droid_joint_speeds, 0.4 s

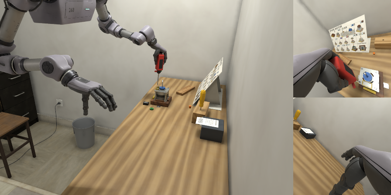R joints -40 8 138 0 -40 0, 322 -291 287, 35 -8 -93, 93 13 34, 96, tips 15 -12 123, 26 105 124, 5 106 125, -16 106 122, -40 102 103. L joints -30 50 124 8 -73 78, 347 477 274, -1 -3 -100, -71 -71 3, 35, tips 11 -20 123, 22 -69 125, 5 -70 125, -12 -43 56, -28 -40 51. Torso joints 698. Base. Camera 698 -911 658, -27 87 -41, 95 31 3

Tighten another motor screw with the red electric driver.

[0.00, 0.00, 0.00, 0.00, 0.00, 0.00, 0.00, 0.000, 0.000, 0.000, 0.000, 0.000, 0.000, 0.000, 0.000, 0.000, 0.000, 0.000, 0.000, 0.000, 0.000, 0.000, -0.03, -0.05, -0.04, -0.10, 0.10, 0.02, 0.79, 0.000, 0.000, 0.000, 0.000, 0.000, 0.000, 0.000, 0.000, 0.000, 0.000, 0.000, 0.000, 0.000, 0.000, 0.000, 0.000, 0.000, 0.000, 0.000]
